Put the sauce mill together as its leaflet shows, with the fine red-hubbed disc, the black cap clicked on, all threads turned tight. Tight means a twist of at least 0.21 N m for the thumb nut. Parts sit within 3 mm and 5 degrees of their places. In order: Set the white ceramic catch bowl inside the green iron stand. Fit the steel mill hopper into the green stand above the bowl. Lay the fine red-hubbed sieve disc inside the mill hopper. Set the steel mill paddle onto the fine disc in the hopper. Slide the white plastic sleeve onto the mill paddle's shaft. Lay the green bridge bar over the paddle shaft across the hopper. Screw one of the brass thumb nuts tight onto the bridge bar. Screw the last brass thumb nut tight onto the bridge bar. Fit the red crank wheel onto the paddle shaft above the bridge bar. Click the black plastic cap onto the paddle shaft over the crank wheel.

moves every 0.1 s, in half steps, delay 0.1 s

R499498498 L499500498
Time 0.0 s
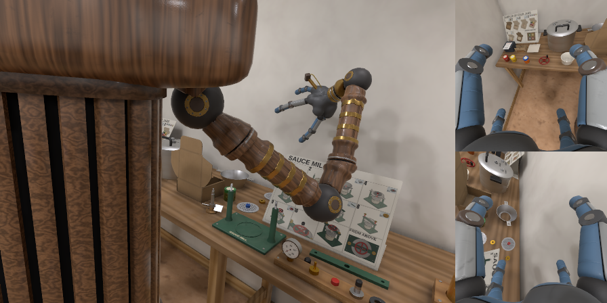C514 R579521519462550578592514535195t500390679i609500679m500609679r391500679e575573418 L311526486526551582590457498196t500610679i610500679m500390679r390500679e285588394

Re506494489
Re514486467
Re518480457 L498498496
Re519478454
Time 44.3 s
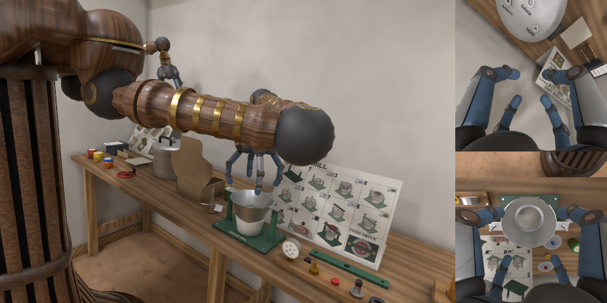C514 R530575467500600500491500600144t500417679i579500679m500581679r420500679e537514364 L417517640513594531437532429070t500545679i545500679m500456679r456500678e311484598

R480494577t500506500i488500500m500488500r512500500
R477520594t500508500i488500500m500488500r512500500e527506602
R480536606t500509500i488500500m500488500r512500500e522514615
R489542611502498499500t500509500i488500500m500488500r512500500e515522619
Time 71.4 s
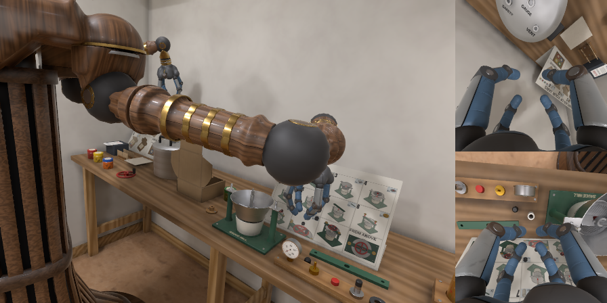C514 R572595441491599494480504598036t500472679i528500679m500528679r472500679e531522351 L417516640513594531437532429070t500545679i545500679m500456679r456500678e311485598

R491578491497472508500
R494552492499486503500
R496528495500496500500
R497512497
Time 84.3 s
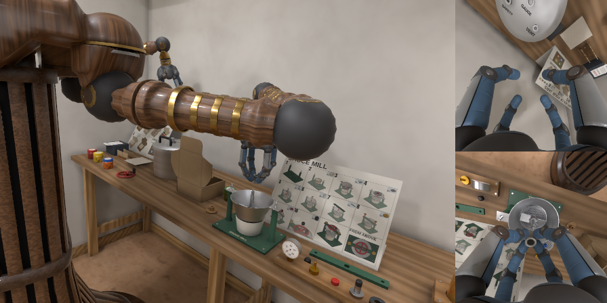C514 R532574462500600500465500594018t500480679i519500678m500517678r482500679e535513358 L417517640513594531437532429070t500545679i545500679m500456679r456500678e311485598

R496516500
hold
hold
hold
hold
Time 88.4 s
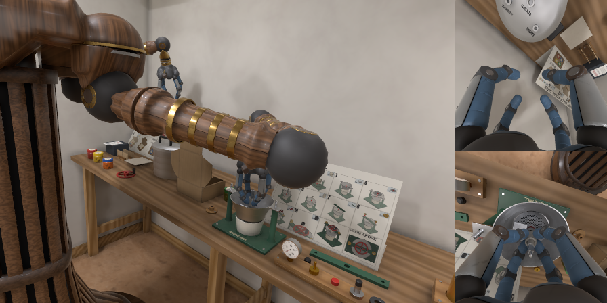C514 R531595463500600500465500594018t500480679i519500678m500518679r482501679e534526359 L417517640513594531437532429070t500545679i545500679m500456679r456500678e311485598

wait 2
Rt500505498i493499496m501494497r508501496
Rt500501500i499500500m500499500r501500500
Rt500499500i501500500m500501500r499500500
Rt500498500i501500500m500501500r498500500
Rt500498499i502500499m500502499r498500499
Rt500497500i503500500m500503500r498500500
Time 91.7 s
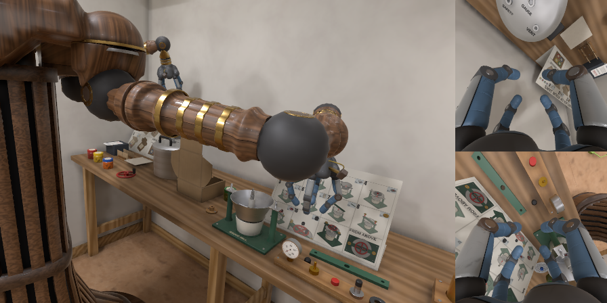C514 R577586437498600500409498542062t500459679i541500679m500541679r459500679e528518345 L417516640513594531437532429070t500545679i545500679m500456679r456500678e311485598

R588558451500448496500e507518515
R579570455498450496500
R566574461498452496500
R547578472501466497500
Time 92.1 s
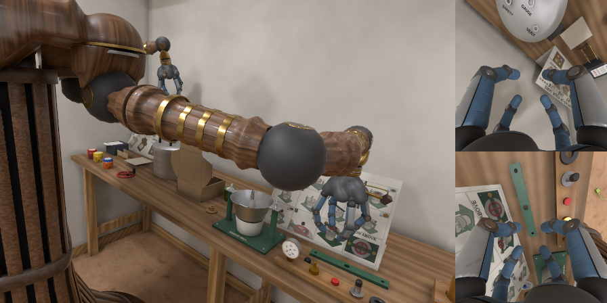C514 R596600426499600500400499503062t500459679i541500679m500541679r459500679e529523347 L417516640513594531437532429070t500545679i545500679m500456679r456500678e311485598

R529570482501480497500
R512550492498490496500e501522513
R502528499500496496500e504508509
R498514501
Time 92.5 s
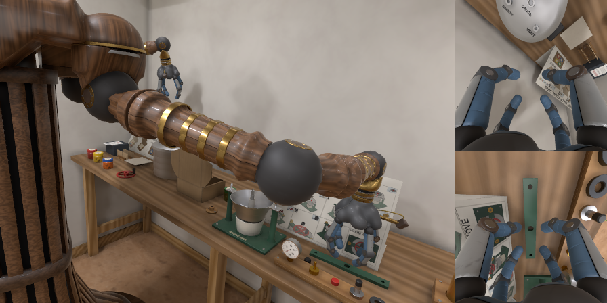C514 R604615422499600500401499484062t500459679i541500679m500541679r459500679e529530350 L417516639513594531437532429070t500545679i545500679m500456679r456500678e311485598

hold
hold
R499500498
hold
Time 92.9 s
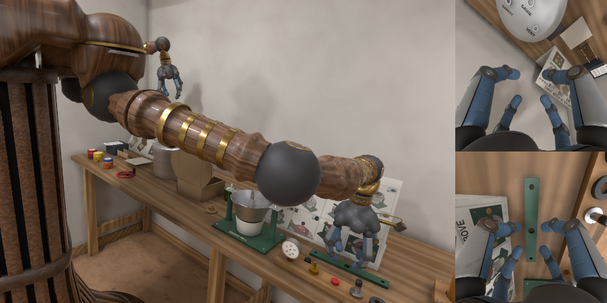C514 R604617422500600500401500484062t500459679i541500679m500541679r459500679e529531350 L417517640513594531437532429070t500545679i545500679m500456679r456500678e311485598

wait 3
R498498501
R496496502
hold
hold
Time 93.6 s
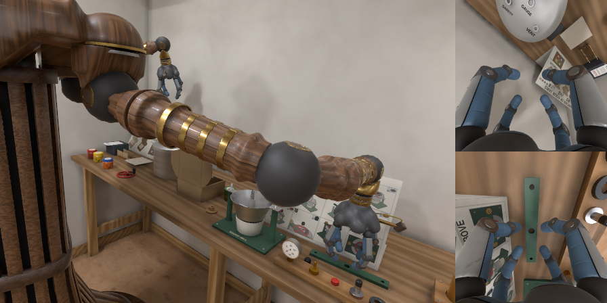C514 R604617422500600500401500484062t500459679i541500679m500541679r459500679e529531350 L417517640513594531437532429070t500545679i545500679m500456679r456500678e311485598

hold
R498510496
R500520496
R500528496500502500500
R499532498
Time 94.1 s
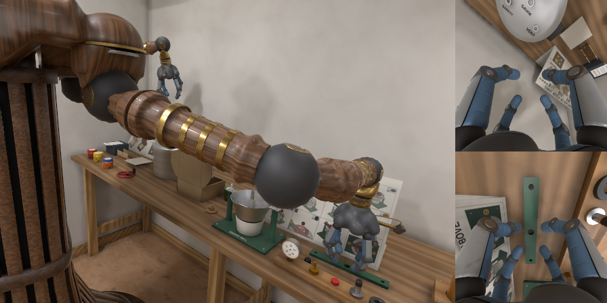C514 R604619421500600500401500484062t500459679i541500679m500541679r459500679e529532350 L417517640513594531437532429070t500545679i545500679m500456679r456500678e311485598

R498526501
R498516501
R499508498
hold
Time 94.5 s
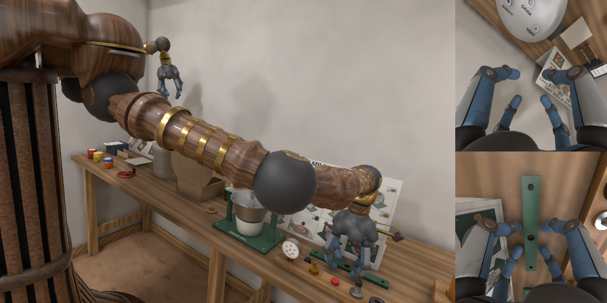C514 R604624421500600500401500485062t500459679i541500678m500541679r459500679e528535351 L417516640513594531437532429070t500545679i545500679m500456679r456500678e311485598

hold
Ri500500501
Rt500502501i498500501m500498501r502500501
Rt500504500i496500500m500496500r504500500
R497508499500500500500t500505500i495500500m500495500
Rt500506500i495500500m500494500r505500500
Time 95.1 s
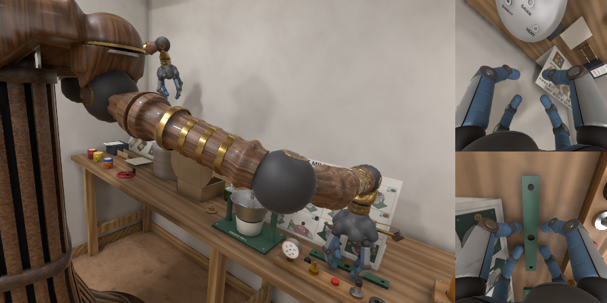C514 R604624421500600500401500485060t500461679i540500679m500541679r460500679e528535352 L417517640513594531437532429070t500545679i545500679m500456679r456500678e311485598

Rt500505500i495500500r505500500
R498508496t500505500i495500500m500495500r505500500
Rt500506500i495500500m500495500r505500500
Rt500501500i495500500m500495500r505500500
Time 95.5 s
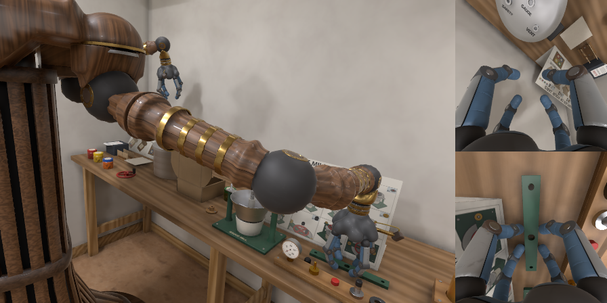C514 R604624422500600500401500485050t500466679i534500679m500536679r465500679e528535352 L417517640513594531437532429070t500545679i545500679m500456679r456500678e311485598

Ri500499500m500498500r501500500
Rt500506497i492499497m500493497r507500497
Rt500511495i486500493m500486493r514501493
Rt500515493i480500490m500481491r519501490
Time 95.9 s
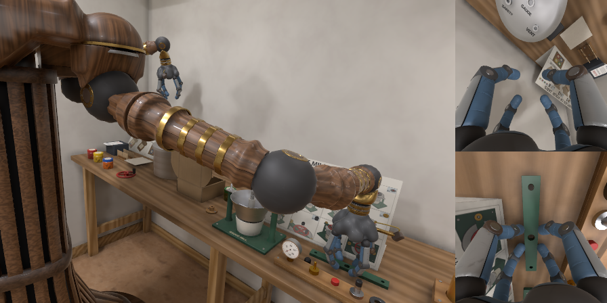C514 R604624422500600500401500485045t500468679i532501679m501532678r468500679e528535352 L417517640513594531437532429070t500545679i545500679m500456679r456500678e311485598

Ri482499491m498484492r517501492
Rt500512495i484496493m496486494r514503494
Ri486494494r511505495
Ri486493494m495487494
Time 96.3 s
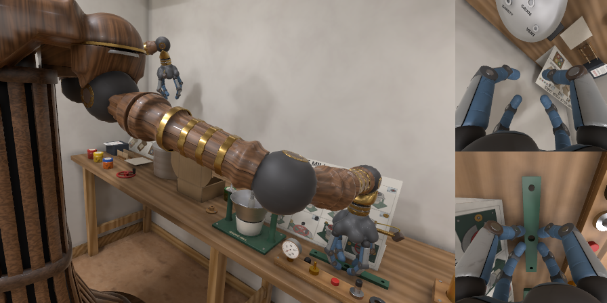C514 R604625421501600500401501485039t500470678i528504676m503529677r473497676e528535351 L417517640513594531437532429070t500545679i545500679m500456679r456500678e311485598

hold
hold
Ri486491494m494487494r511507495
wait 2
R497500497i486489493r511508495
R497494497
R497484499
R497472499t500513494i486488493m493488494r511508495
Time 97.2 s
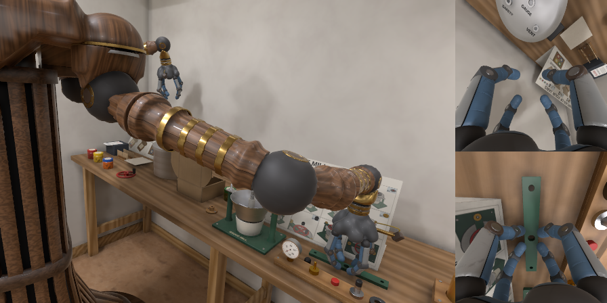C514 R604624421500600500401500485038t500470678i527503677m503528676r473498676e528535351 L417517640513594531437532429070t500545679i545500679m500456679r456500678e311485598

R497456499t500511495i486497493m497487494r513502494e506474499
R495436502e507462497
R484410507e505456491
R474394514500502500500e504448489
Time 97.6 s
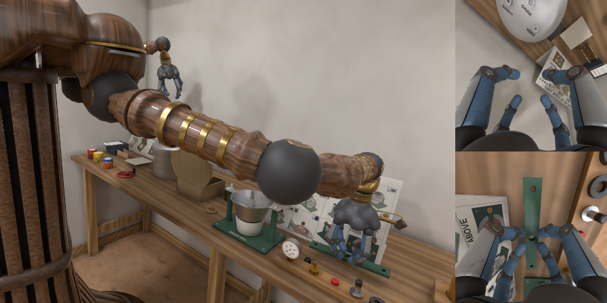C514 R603613422500600500401500485035t500473677i527505677m504528677r475497676e529530350 L417516640513594531437532429070t500545679i545500679m500456679r456500678e311485598

R459388521e501448488
R444396528e499454489
R430408539499502503500e503454497
R418420546e501464497
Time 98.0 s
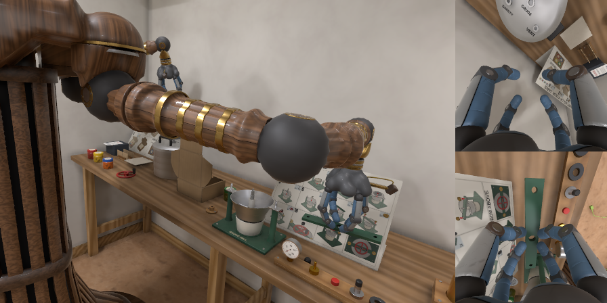C514 R593590427501600500401501486034t500473677i527506676m504527677r476496675e528519345 L417517640513594531437532429070t500545679i545500679m500456679r456500678e311485598

R407434551501502502500e503470503
R400448555501502502500e505476506
R394460557499502503500e510482513
R391466559501502502500e514486520
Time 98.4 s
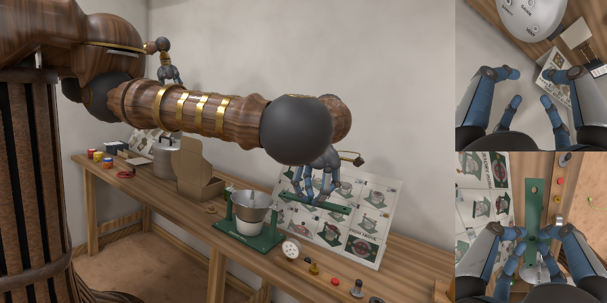C514 R573576439501600500401501488034t500473677i526506676m504527677r476496675e528511344 L417516640513594531437532429070t500545679i545500679m500456679r456500678e311485598

R391476559501502502500e515496528
R391480559e520494535
R389490560502502504500e524496542
R392500558e524500548
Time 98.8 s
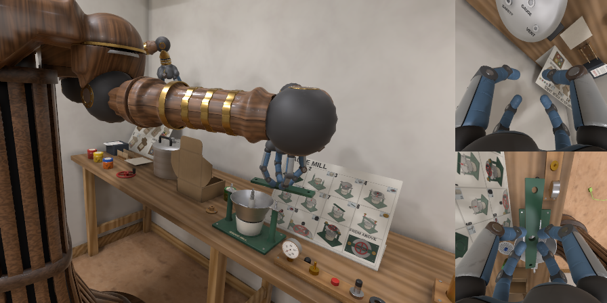C514 R549572452501600499401501489034t500473677i526506676m504527677r476496675e530508349 L417517640513594531437532429070t500545679i545500679m500456679r456500678e311485598

R410516548501502502500
R431528536
R459530521
R484526507
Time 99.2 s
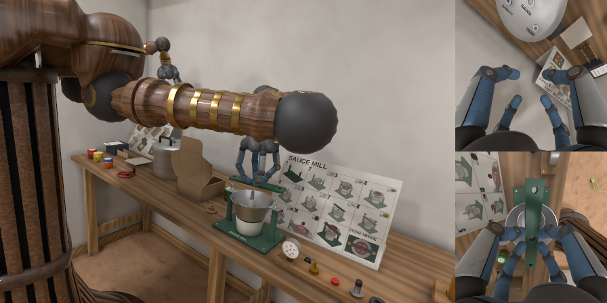C514 R531576462501600500400501490034t500474677i526506676m504527677r476496675e535510357 L417517640513594531437532429070t500545679i545500679m500456679r456500678e311485598

R494514501
hold
hold
hold
hold
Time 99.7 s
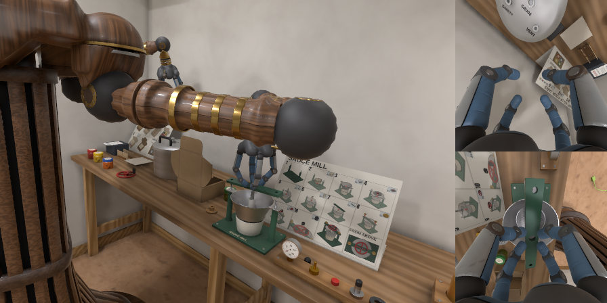C514 R530579463500600500400500490034t500474677i526506676m504527677r476496675e535513359 L417517640513594531437532429070t500545679i545500679m500456679r456500678e311485598

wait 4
R501498497
hold
R498500496
hold
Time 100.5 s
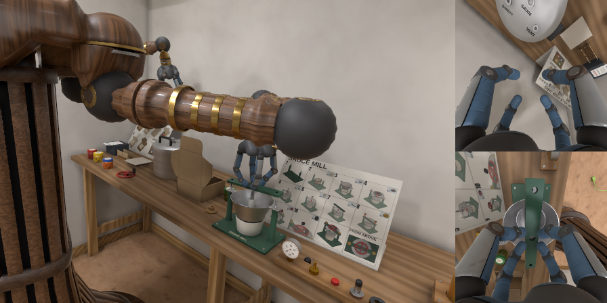C514 R531579463500600500400500490034t500474677i526506676m504527677r476496675e535513358 L417517640513594531437532429070t500545679i545500679m500456679r456500678e311485598

R499498498
hold
R500498496503498497500
R501498493508496494500
R501498493512496492500
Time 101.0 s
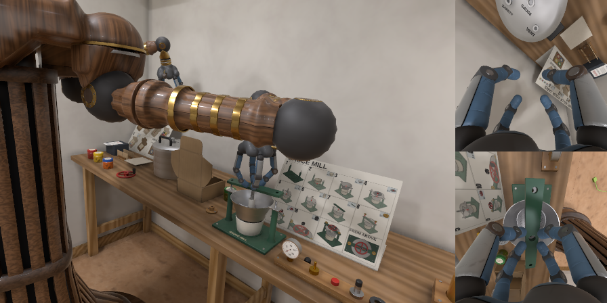C514 R531579462502600501401502489034t500474677i526506676m504527677r476496675e535513358 L417517640513594531437532429070t500545679i545500679m500456679r456500678e311485598

R501498493511496491500
R500498496
hold
hold
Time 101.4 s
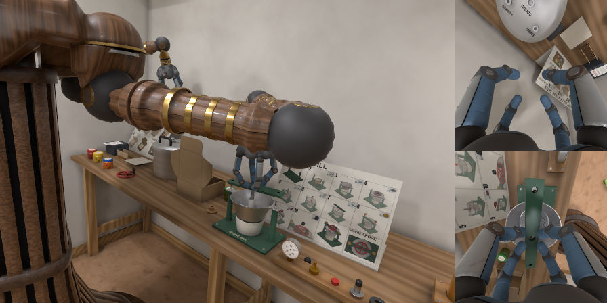C514 R531579462507600507401507487034t500474677i526506676m504527677r476496675e532515352 L417516640513594531437532429070t500545679i545500679m500456679r456500678e311485598

hold
hold
hold
hold
hold
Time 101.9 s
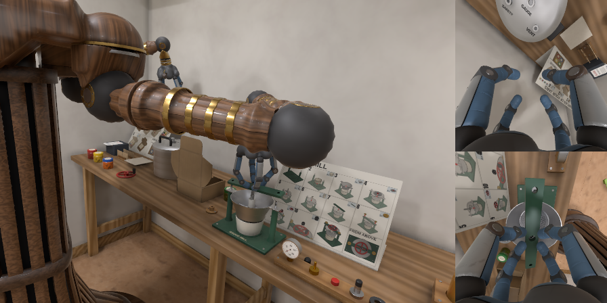C514 R531579462506600507401507487034t500474677i526506676m504527677r476496675e532515353 L417517640513594531437532429070t500545679i545500679m500456679r456500678e311485598

hold
R499498498500498500500
R498500501500496500500
R498504501
R499508498
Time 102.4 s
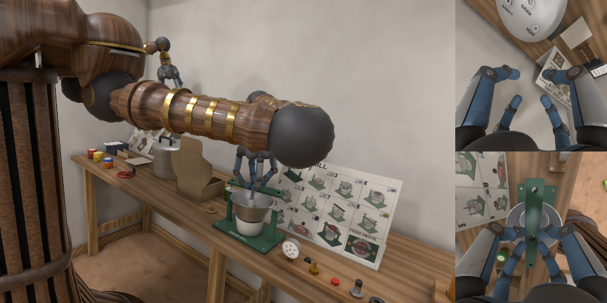C514 R531579462506600507401507486034t500474677i526506676m504527677r476496675e532515353 L417517640513594531437532429070t500545679i545500679m500456679r456500678e311485598

R498510496e501500502
R498510496
R499510498
R499510498
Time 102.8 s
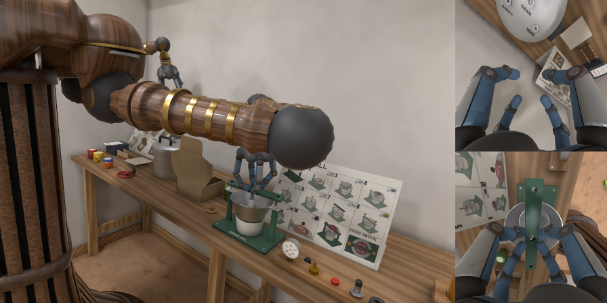C514 R531582462506600507401507486033t500474677i526506676m505526676r477495675e532515353 L417517640513594531437532429070t500545679i545500679m500456679r456500678e311485598

R499510498
R499498498
hold
hold
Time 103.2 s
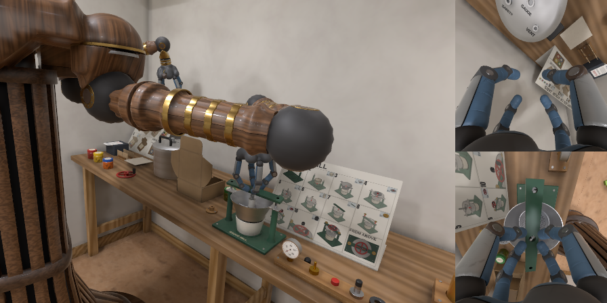C514 R531582462506600507401507486032t500475676i526507676m505526676r477495675e532516353 L417517640513594531437532429070t500545679i545500679m500456679r456500678e311485598

hold
hold
hold
R499492498502500499500
R499484498
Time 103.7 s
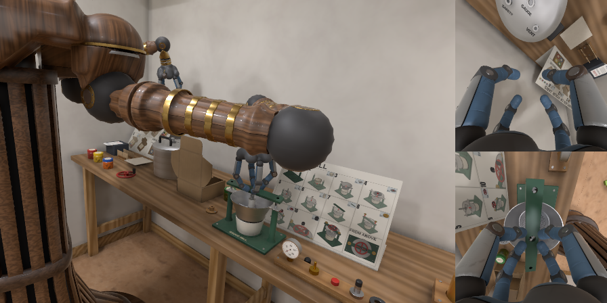C514 R531582462506600507401507486032t500475676i526507676m505526676r477495675e532516353 L417517640513594531437532429070t500545679i545500679m500456679r456500678e311485598

R499482498
R499484498
R499488498
hold
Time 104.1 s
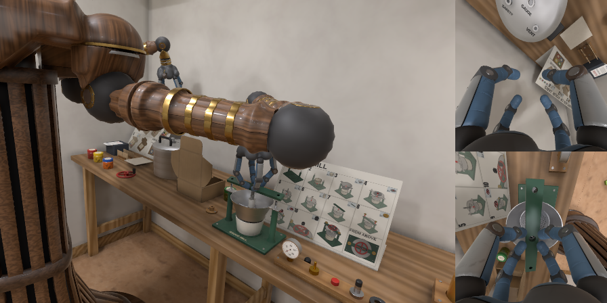C514 R531579462507599508401508486032t500475676i526507676m505526676r477495675e532514352 L417517640513594531437532429070t500545679i545500679m500456679r456500678e311485598

hold
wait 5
R497500499500502500500
R497504499
R499508498500502500500
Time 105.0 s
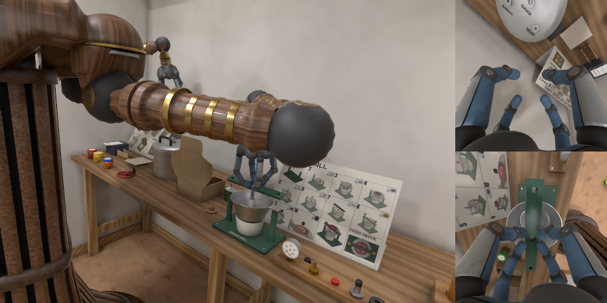C514 R531579462507599508401508486032t500475676i526507676m505526676r477495675e532514353 L417517640513594531437532429070t500545679i545500679m500456679r456500678e311485598

R499508498
R499508498
R499510498
R499510498
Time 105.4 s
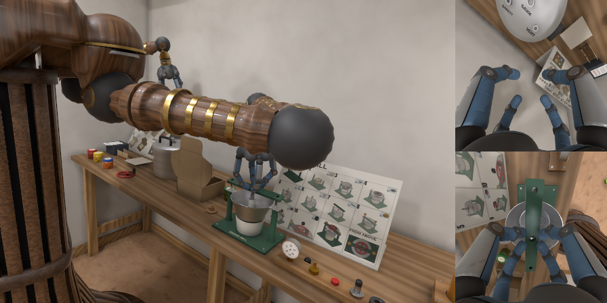C514 R531581462507599508401507487032t500475676i526507676m505526676r477495675e532516353 L417517640513594531437532429070t500545679i545500679m500456679r456500678e311485598

R499508498
R499498498
hold
hold
